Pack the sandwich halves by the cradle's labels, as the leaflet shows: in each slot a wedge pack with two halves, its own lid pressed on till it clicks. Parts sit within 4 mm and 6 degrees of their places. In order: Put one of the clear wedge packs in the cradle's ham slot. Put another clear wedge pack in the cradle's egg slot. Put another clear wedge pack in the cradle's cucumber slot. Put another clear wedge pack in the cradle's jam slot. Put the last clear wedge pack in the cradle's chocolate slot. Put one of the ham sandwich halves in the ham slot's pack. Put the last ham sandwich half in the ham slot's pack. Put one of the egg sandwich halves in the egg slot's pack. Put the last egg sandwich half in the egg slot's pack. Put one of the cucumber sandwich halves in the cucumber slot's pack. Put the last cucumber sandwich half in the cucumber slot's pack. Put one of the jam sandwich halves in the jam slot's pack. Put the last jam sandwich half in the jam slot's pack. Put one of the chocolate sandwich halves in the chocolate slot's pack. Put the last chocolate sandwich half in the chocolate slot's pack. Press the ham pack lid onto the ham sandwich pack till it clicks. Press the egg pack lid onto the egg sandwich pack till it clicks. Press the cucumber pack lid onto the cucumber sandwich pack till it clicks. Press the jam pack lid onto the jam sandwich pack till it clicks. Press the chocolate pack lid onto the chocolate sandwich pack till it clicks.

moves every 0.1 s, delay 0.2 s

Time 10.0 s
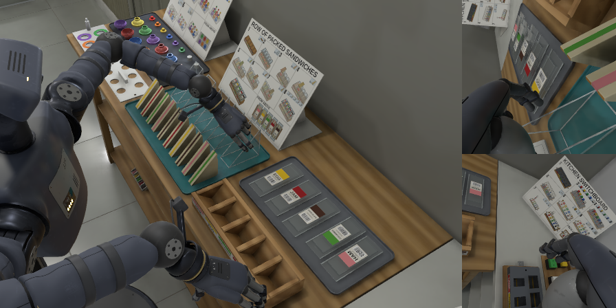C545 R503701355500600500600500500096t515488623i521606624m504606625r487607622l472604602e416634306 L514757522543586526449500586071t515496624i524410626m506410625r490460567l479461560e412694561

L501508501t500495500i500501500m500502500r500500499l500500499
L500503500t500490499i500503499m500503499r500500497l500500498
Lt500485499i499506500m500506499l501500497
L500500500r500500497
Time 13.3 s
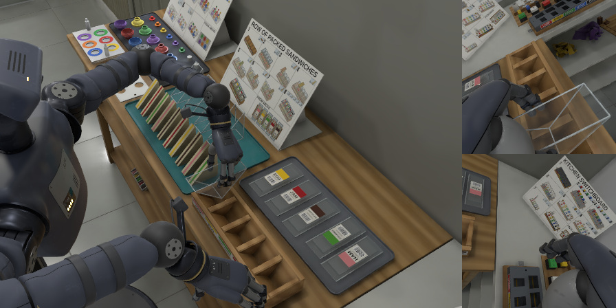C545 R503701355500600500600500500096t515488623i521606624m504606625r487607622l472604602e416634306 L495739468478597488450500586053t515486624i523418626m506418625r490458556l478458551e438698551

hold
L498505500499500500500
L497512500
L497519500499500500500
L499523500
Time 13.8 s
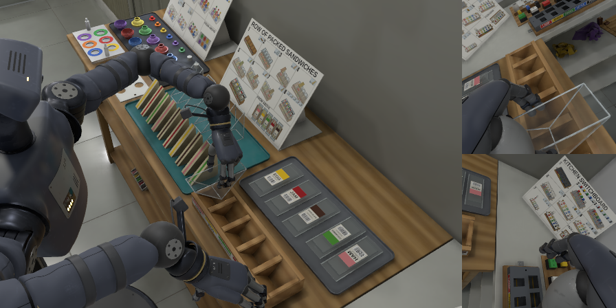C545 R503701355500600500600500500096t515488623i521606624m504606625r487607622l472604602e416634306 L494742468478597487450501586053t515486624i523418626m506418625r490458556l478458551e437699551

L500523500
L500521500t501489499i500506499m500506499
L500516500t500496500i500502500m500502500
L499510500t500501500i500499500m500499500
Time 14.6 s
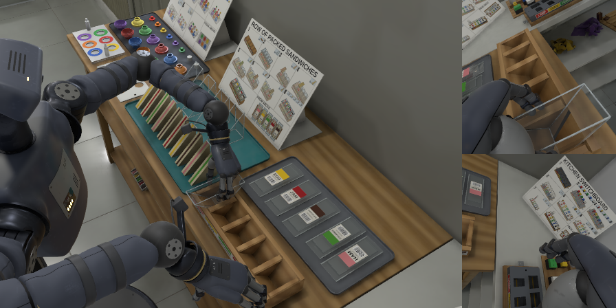C545 R503701355500600500600500500096t515488623i521606624m504606625r487607622l472604602e416634306 L494754468478597486450501586058t515489624i524415626m506416625r490458556l478458551e436703550

Lm500499500r500500503
Lr500501503l501502505
L500499500r500502507l500501503
L500492500l501503504
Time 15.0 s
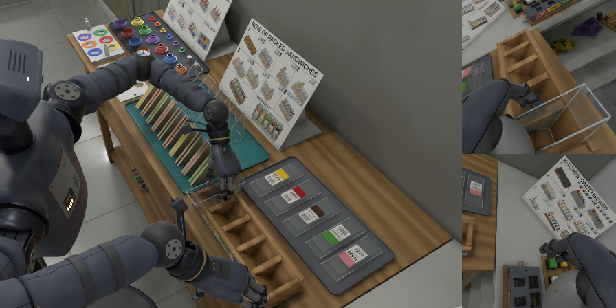C545 R503701355500600500600500500096t515488623i521606624m504606625r487607622l472604602e416634306 L494754468478597486450501586064t515493624i524414626m506414626r490458559l478459553e436703550

L500483503500500499500t500504500i500496500m500496500r500500504l501502503
L500473512502500496500r500500502l501501503
L500468523504500494500r500500502
L500476536506500491500
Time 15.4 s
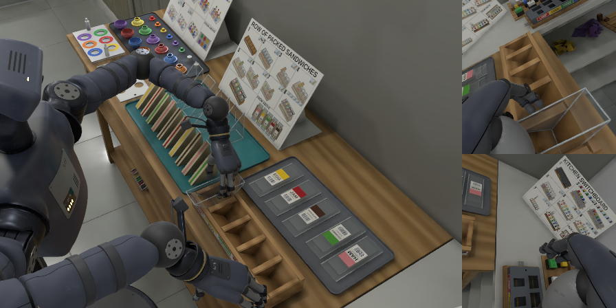C545 R503701355500600500600500500096t515488623i521606624m504606625r487607622l472604602e416634306 L494748471481597487450501586070t515496625i524411626m506411626r490460564l479462558e434701552

L500489547508500488500l500500501
L500498552508500486500
L500501552508500486500
L501502552509500486500
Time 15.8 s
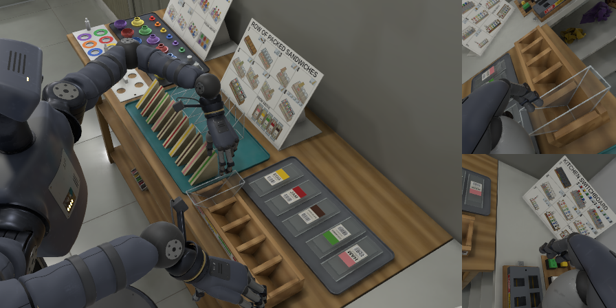C545 R503701355500600500600500500096t515488623i521606624m504606625r487607622l472604602e417634306 L495741489498600497450501586072t515497624i524410626m506410626r490460566l479461559e421695558

L501503552509500487500
L501503552509499487500
L501503552509499486500
L500503552509500486500
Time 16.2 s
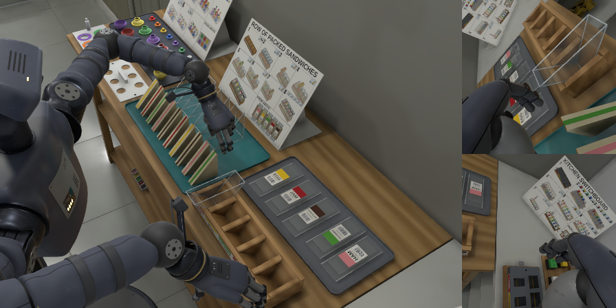C545 R503701355500600500600500500096t515488623i521606624m504606625r487607622l472604602e416634306 L496742512518598510449500586072t515497624i524410626m506410626r490460566l479461559e406689562

L500503551509500486500
L501507548508500487500
L502512544507500489500e485495500
L503515529504500493500e494501500
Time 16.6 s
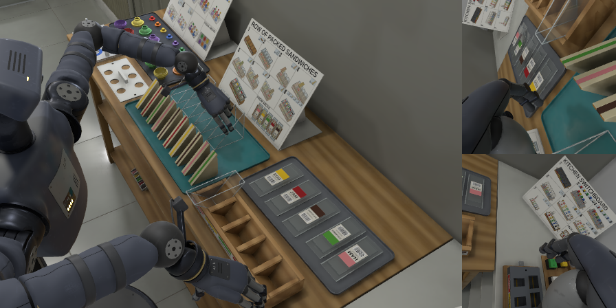C545 R503701355500600500600500500096t515488623i521606624m504606625r487607622l472604602e416634306 L498744535537590522449500586072t515497624i524410626m506410626r490460566l479461559e394683562

L504515513502500497500
L502510503
hold
hold
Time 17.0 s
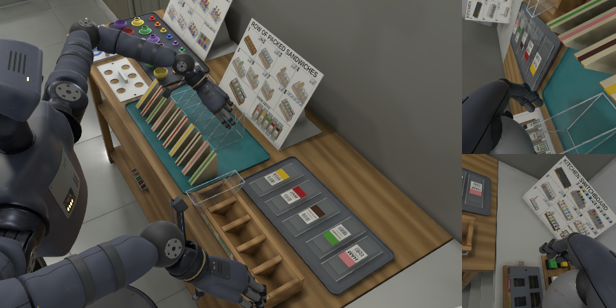C545 R503701355500600500600500500096t515488623i521606624m504606625r487607622l472604602e416634306 L499749543543587525449500586072t515497624i524410626m506410626r490460566l479461559e393684562

hold
L501506501
L503514502
L504521502
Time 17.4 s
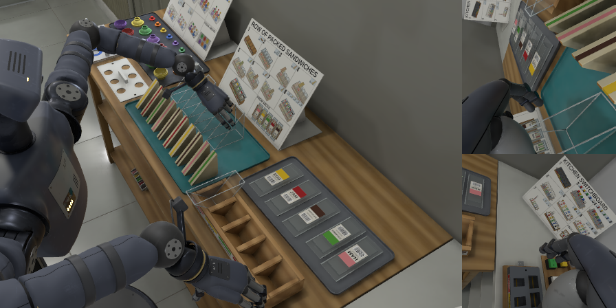C545 R503701355500600500600500500096t515488623i521606624m504606625r487607622l472604602e416634306 L499750543543587525449500586072t515497624i524410626m506410626r490460566l479461559e394684562

L505523502t500496500i500503500m500504500
L504520502t500488500i500511500m500511500
L503515501t500496500i500501500m500502500
L501507501t500499500i500501500m500502500
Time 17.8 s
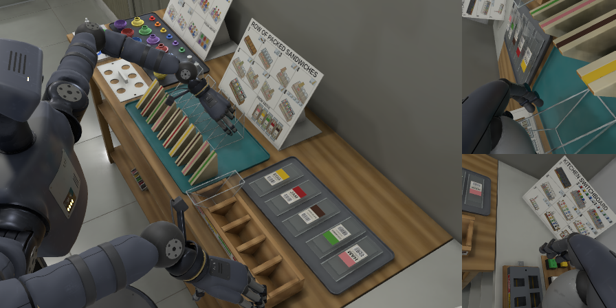C545 R503701355500600500600500500096t515488623i521606624m504606625r487607622l472604602e416634306 L501759544543587525449500586063t515492625i524414626m506414626r490460566l479461559e398686562

Lt500501500i500500499m500501500
Lt500494500i500505500m500505500r500500499l500499500
L500500500t500498500i500502500m500503500r500500501
Lt500496500i500505500m500505500r500500501
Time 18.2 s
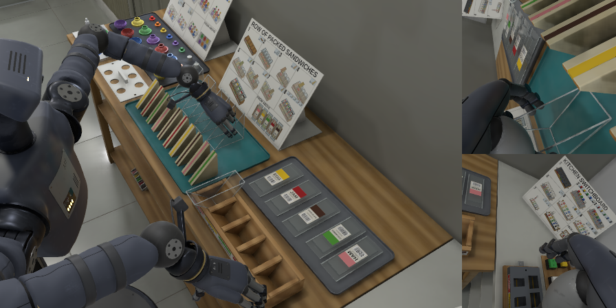C545 R503701355500600500600500500096t515488623i521606624m504606625r487607622l472604602e416634306 L501761544543587525449500586057t515490625i524417625m506418626r490460566l479461559e399687562

Lt500498500i500501500m500502500
Lt500492499i500503500m500504499r500500498l500500499
Lt501486498i500505499m500506498r500500497l500500497
Lt501485498i499506499m500507498r500500497l501500497
Lt501485498i499508499m500509498r500500497
Lr500500497l501499498
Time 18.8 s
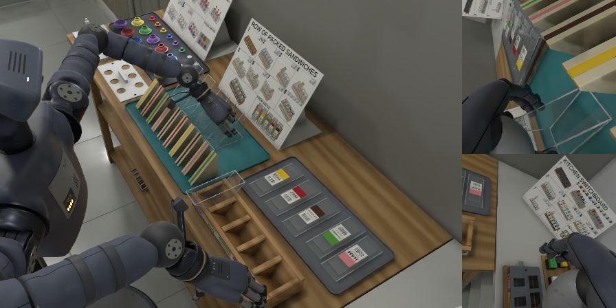C545 R503701355500600500600500500096t515488623i521606624m504606625r487607622l472604602e416634306 L501761544543587525449500586054t515487624i524419625m506419625r490460564l478461557e399687562

Lr500500497l500500498
Lr500500497l500500498
Lr500500497l500500498
L500499500
L500492500r500499498l500499498
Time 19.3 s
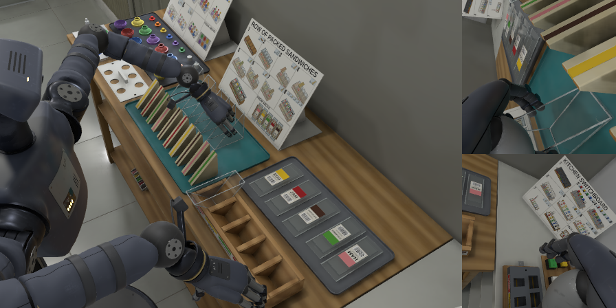C545 R503701355500600500600500500096t515488623i521606624m504606625r487607622l472604602e416634306 L501761544543587525449500586053t515487624i523419625m506419625r490460560l479460554e399687562

L500483499
L500469495
L500457489499500502500t500485499r499499499l500499499
L501453480497500504500
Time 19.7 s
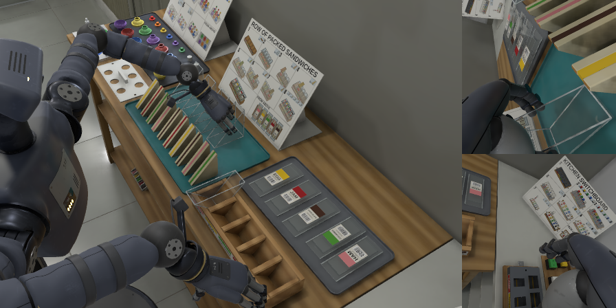C545 R503701355500600500600500500096t515488623i521606624m504606625r487607622l472604602e416634306 L501756544543587525449500586053t515487624i523419625m506419625r490459558l478459552e397685562

L502457471496500506500
L503466462495500509500t500484498i500507500r500499499
L504474455494500510500
L504482451494500511500
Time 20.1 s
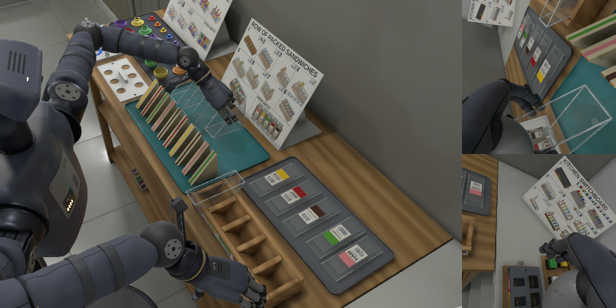C545 R503701355500600500600500500096t515488623i521606624m504606625r487607622l472604602e416634306 L501738534537590522449500586053t515488625i523419625m506420625r490458557l478458551e399685562

L504488449494500511500
L504490448493500511500e537508495
L504490448493500511500e539505492
L504490447493500511500
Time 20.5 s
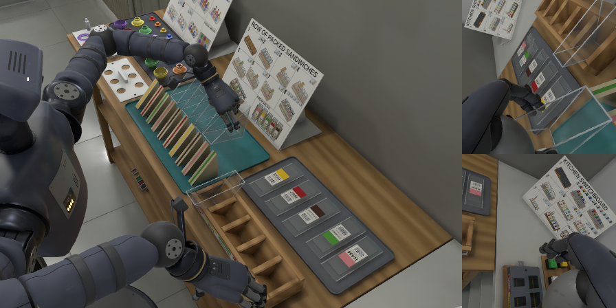C545 R503701355500600500600500500096t515488623i521606624m504606625r487607622l472604602e416634306 L502731512522597513449500586053t515488624i524419625m506419625r490458556l478458551e413690561

L503491447493500511500
L504490448493500511500
L504490449493500512500
L503491448493500511500
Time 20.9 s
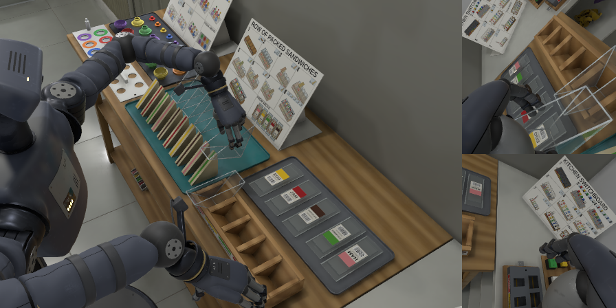C545 R503701355500600500600500500096t515488623i521606624m504606625r487607622l472604602e416634306 L503727489505600503449500586053t515488624i524419625m506419625r490458556l478458551e430692555

L503493448493500511500e538500477
L504500449493500511500
L504509452493500510500
L502525463495500508500
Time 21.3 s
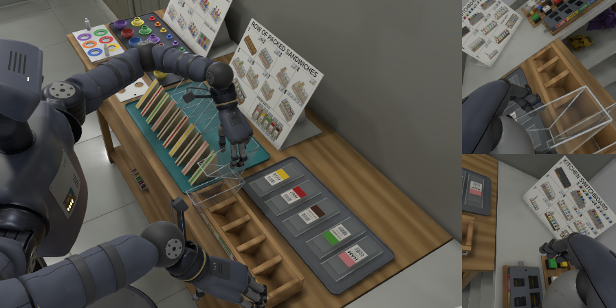C545 R503701355500600500600500500096t515488623i521606624m504606625r487607622l472604602e416634306 L504723466488599494449499586053t515488624i524419625m506419625r490458556l478458551e447694545

L501537476497499505500
L500534489
L500523497499500500500
L500511500
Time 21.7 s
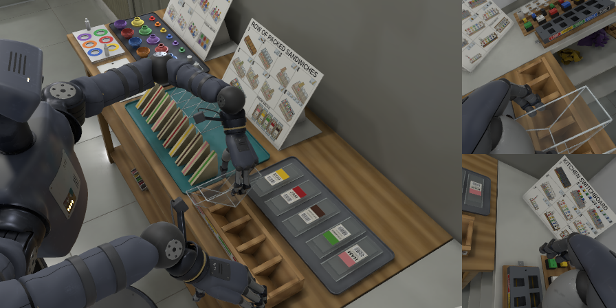C545 R503701355500600500600500500096t515488623i521606624m504606625r487607622l472604602e416634306 L504735452477597488449499586053t515488624i524419625m506419625r490458556l478458551e453701539

hold
Lt502485498m500508499r500499499
hold
L500500500
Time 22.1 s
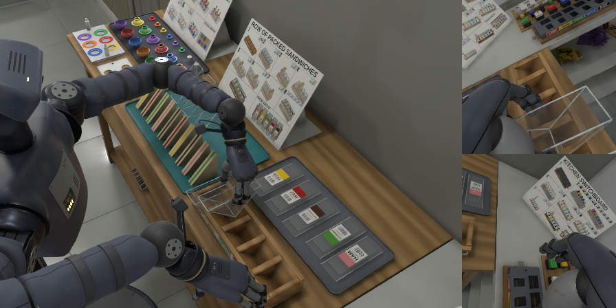C545 R503701355500600500600500500096t515488623i521606624m504606625r487607622l472604602e416634306 L505739452477597487449500586053t515488624i524419625m506419625r490458556l478458551e453702539

L499505500500500501500
L498511500499500502500
L499518500
L500522500
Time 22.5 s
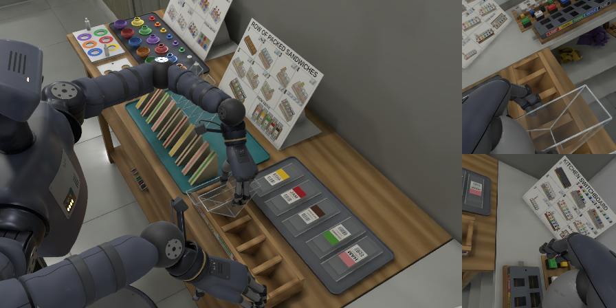C545 R503701355500600500600500500096t515488623i521606624m504606625r487607622l472604602e416634306 L504740452477596487449499586053t516488624i524419625m506419626r490457556l478458551e452703539

L500523500e498505500
L499521500t500488499i499506500m500506499e498505500
L500515500t500496500i500502500m500502500
L500510500t500501500i500499500m500499500
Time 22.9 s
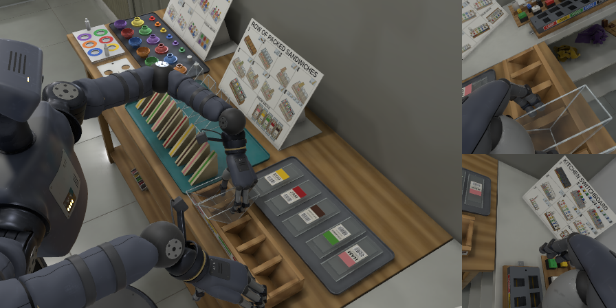C545 R503701355500600500600500500096t515488623i521606624m504606625r487607622l472604602e416634306 L504750452476596486449500586053t516488624i524419625m506419626r490457556l478458551e452706538

L500504500t500502500i500498500m500498500
Lt500503500i500497500m500497500
Lt500504500i500496500m500496500
Lm500496500r500501501l500500501
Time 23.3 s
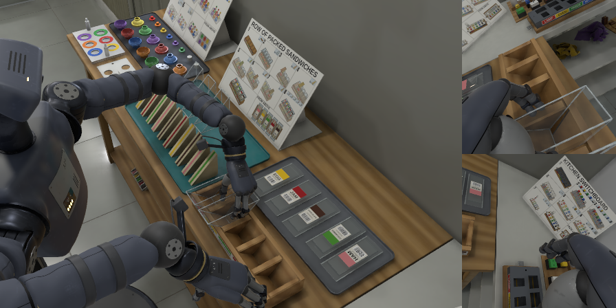C545 R503701355500600500600500500096t515488623i521606624m504606625r487607622l472604602e416634306 L504753452476596486449500586057t516490624i524417626m506417626r490457556l478458551e451707538

Lr500502502l500501502
Lr500501502
L500499500
L500492501r500500501
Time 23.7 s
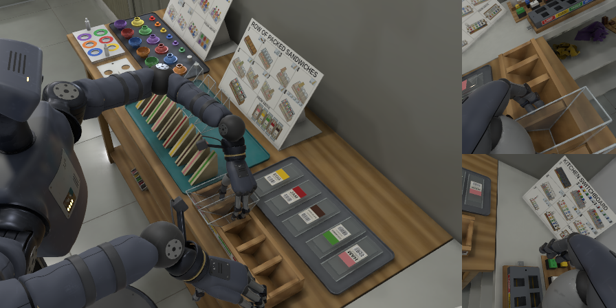C545 R503701355500600500600500500096t515488623i521606624m504606625r487607622l472604602e416634306 L504753452476596486449500586064t516493625i524414626m506413626r490458557l478459552e451707538

L499484504t500504500i500496500m500496500r500500502l501500502
L497477516502499497500r500501504
L493476531504500494500r500501504l501502503
L490484544505500492500t499504500r500501505l501502503
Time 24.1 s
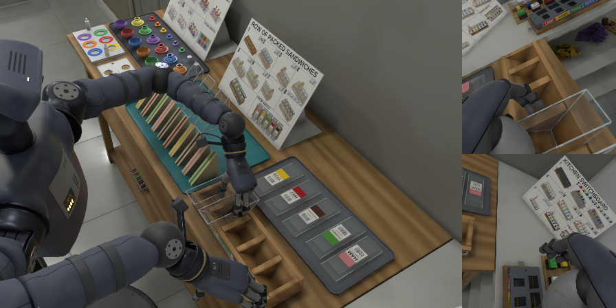C545 R503701355500600500600500500096t515488623i521606624m504606625r487607622l472604602e416634306 L504749453476596486449500586068t516494625i524412626m506411626r490459559l478459554e450705540

L489494550505500491500t499501500l500502503
L489500553505500491500l500500502
L490500553506500491500r500500502l500500502e459486523
L489500552506500491500e458485520
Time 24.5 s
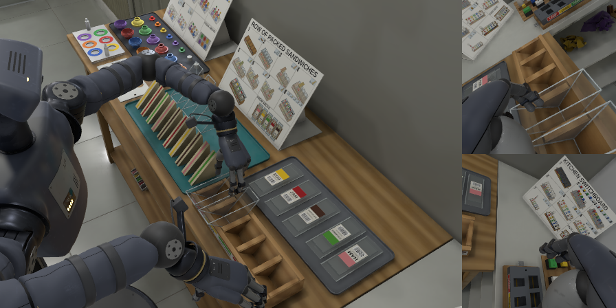C545 R503701355500600500600500500096t515488623i521606624m504606625r487607622l472604602e416634306 L501743472489599493449500586072t515497625i524410626m506409626r490460565l479462558e435700552

L489500552506501491500e458485517
L489500553506501491500e457486514
L489500553506500491500e458484511
L489501552506500491500
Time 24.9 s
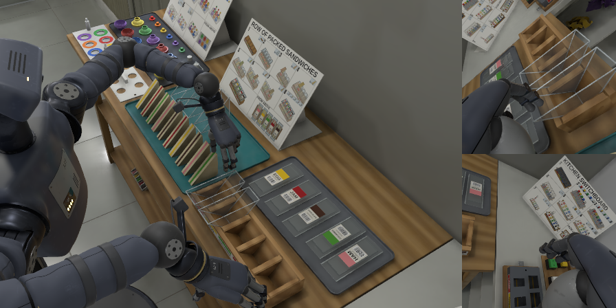C545 R503701355500600500600500500096t515488623i521606624m504606625r487607622l472604602e416634306 L497743495503600502449500586072t515497625i524410626m506409626r490460566l479462559e416693560

L490500552506500490500
L490500552506500491500
L489500553506500491500
L489501553505500491500
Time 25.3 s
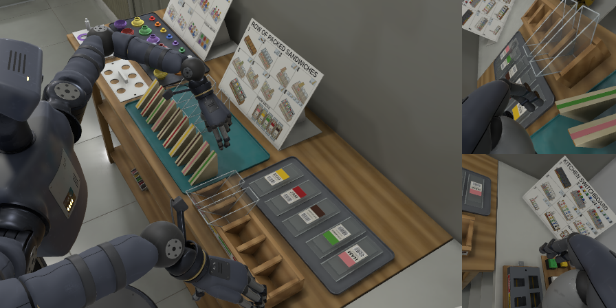C545 R503701355500600500600500500096t515488623i521606624m504606625r487607622l472604602e416634306 L493743518518598510449500586072t515497625i524410626m506409626r490460566l479462559e399686562

L490501553505500490500
L490501553506500490500
L490501552507500491500
L491505550506500491500
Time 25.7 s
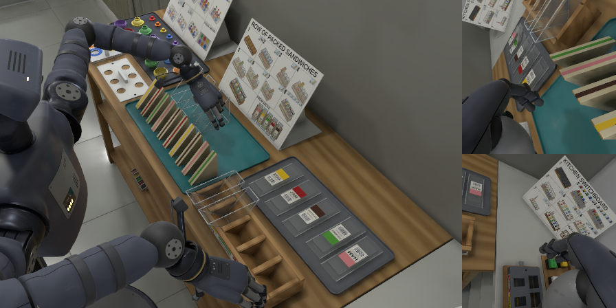C545 R503701355500600500600500500096t515488623i521606624m504606625r487607622l472604602e416634306 L489743541531593518449501586072t515497625i524410626m506409626r490460566l479462559e387680561

L493509545505500492500
L497513530503500495500
L500515513502500498500
L501511503
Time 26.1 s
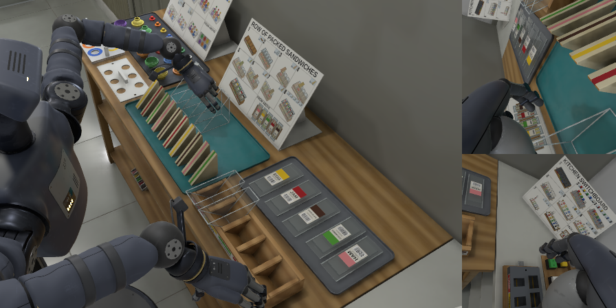C545 R503701355500600500600500500096t515488623i521606624m504606625r487607622l472604602e416634306 L486746562542587525449500586072t515497625i524410626m506409626r490460566l479462559e382679561

hold
hold
hold
L502506501
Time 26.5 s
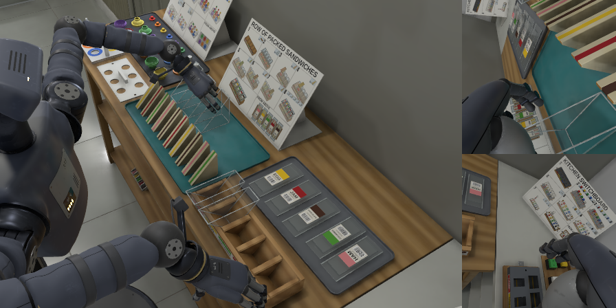C545 R503701355500600500600500500096t515488623i521606624m504606625r487607622l472604602e416634306 L486749564543587526449500586072t515497625i524410626m506409626r490460566l479462559e383680561

L504513502500501500500
L505519502
L505523502t500497500i500503500m500504500
L504520503t500489500i500511500m500512500
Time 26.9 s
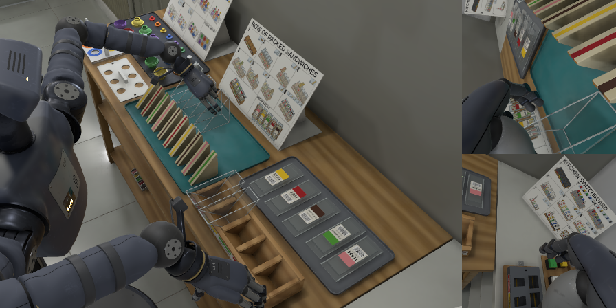C545 R503701355500600500600500500096t515488623i521606624m504606625r487607622l472604602e416634306 L487753564543587525450500586072t515497625i524410626m506409626r490460566l479462559e386681561

L503515502t500489500
L501507501t500498500i499500500m500501500
Lt501493500i500502500m500502499r500500498l500499499
Lt501487499i500505500m500505499r500500497l501500497
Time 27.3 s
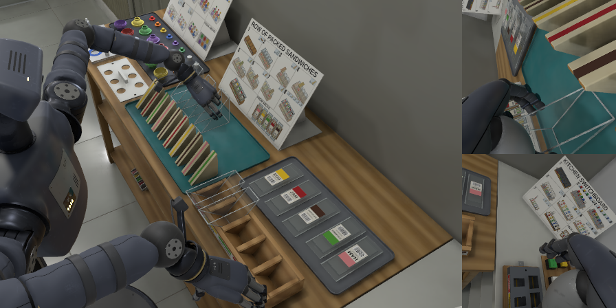C545 R503701355500600500600500500096t515488623i521606624m504606625r487607622l472604602e416634306 L489761565543587525450500586055t515490625i524419626m506419626r490460566l479462559e389683562

L500501500t501486498i500507499m500507498r500500497l501499497
Lt501486498i499508499m500509498r500500497
Lt501486498i499508499r500500497l501500498
Lr500500497l500500498
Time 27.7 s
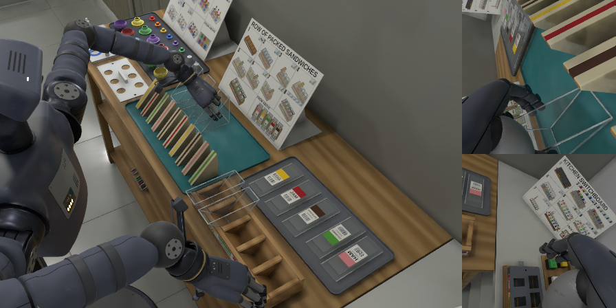C545 R503701355500600500600500500096t515488623i521606624m504606625r487607622l472604602e416634306 L489761565543587525450500586053t515487624i524419625m506419625r490460562l479460556e389683562

Lr500500497l500500498
hold
Lr500499497l500499498
L500496500
L500488500
L500476500r499499499l500499499
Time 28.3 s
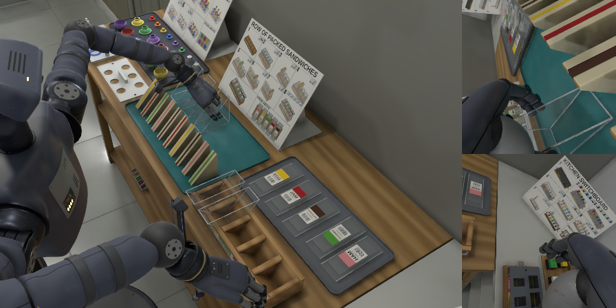C545 R503701355500600500600500500096t515488623i521606624m504606625r487607622l472604602e416634306 L489760565543587525450500586053t515487624i523419625m506419625r490459558l479460552e389683562

L500461499
L501452495499500501500
L502450488499500502500r500499499l500499499
L505455478498500503500e496498499
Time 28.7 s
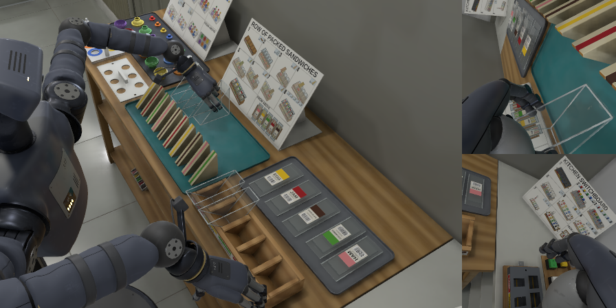C545 R503701355500600500600500500096t515488623i521606624m504606625r487607622l472604602e416634306 L489746564543587525450500586053t515487624i523419625m506419625r490458557l478459552e385680561

L508465465497500505500e505503501
L510476456496500507500
L512486451495500508500
L512493449495500508500
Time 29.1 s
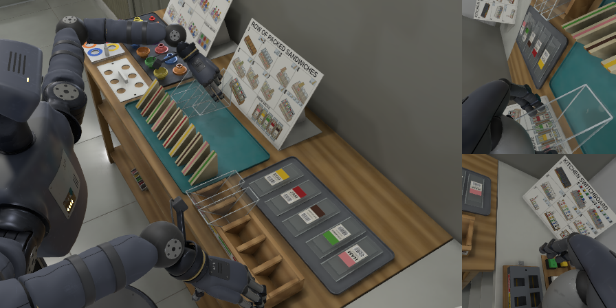C545 R503701355500600500600500500096t515488623i521606624m504606625r487607622l472604602e416634306 L492730551537590522450500586053t515487624i523419625m506419625r490458556l478458551e386681561

L512495448495500507500
L511495448495500507500
L511495448495500508500
L511495447495500508500
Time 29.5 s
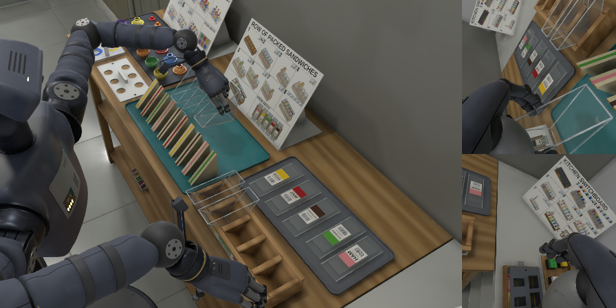C545 R503701355500600500600500500096t515488623i521606624m504606625r487607622l472604602e416634306 L496728528526595515450500586053t515487624i523419625m506419625r490458556l478458551e398685562

L511495448495500508500
L511495448495500508500e542510493
L512495448495500507500
L512495448495500507500
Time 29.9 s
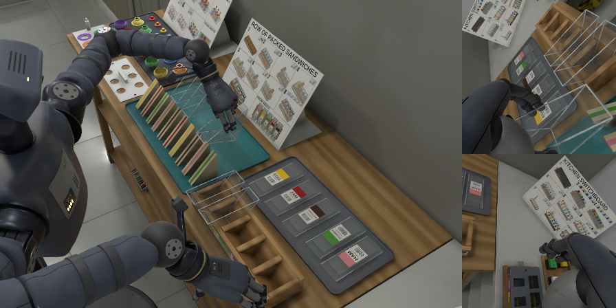C545 R503701355500600500600500500096t515488623i521606624m504606625r487607622l472604602e416634306 L500726506514599508450500586053t515487624i523419625m506419625r490458556l478458551e415690560

L511495448495500508500
L511495448495500508500
L511496448495500507500
L511495449495500507500
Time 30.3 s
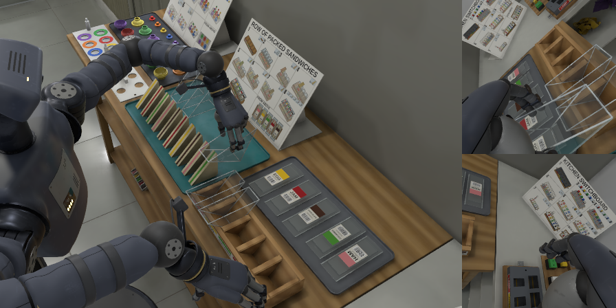C545 R503701355500600500600500500096t515488623i521606624m504606625r487607622l472604602e416634306 L505724483502600501450500586053t515487624i523419625m506419625r490458556l478458551e434694553

L511495449495500508500e540501472
L511496448495500508500e538500470
L511496448495500507500e536499468
L511501449495500507500
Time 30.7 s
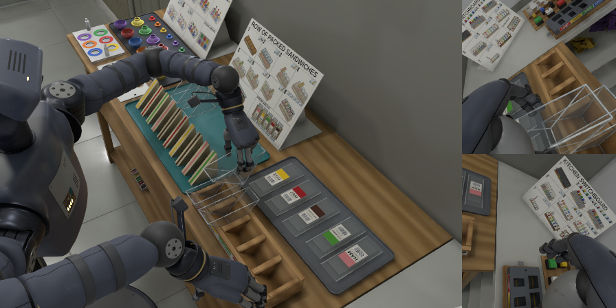C545 R503701355500600500600500500096t515488623i521606624m504606625r487607622l472604602e417634306 L509722460490599494450500586053t515487624i523419625m506419625r490458556l478458551e452695541

L511509451495500507500
L509522459496500505500
L506535471498500504500
L503537484498500502500
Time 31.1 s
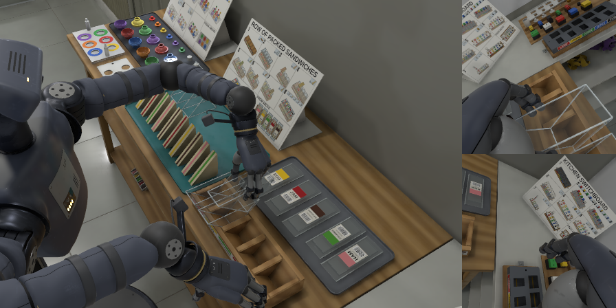C545 R503701355500600500600500500096t515488623i521606624m504606625r487607622l472604602e416634306 L513726439480597488450500586053t515487624i523419625m506419625r490458556l478458551e464698527

L501529494
L500517500
hold
hold
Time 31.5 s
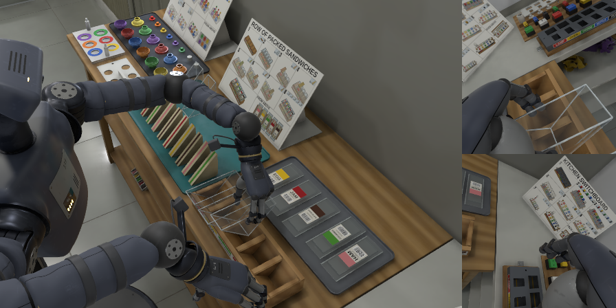C545 R503701355500600500600500500096t515488623i521606624m504606625r487607622l472604602e416634306 L514738435478597487450501587053t515487624i523419625m506419625r490458556l478458551e464705524

hold
Lt500485498m500508499r500499500
L500501500
L501506500501500500500
L502512500
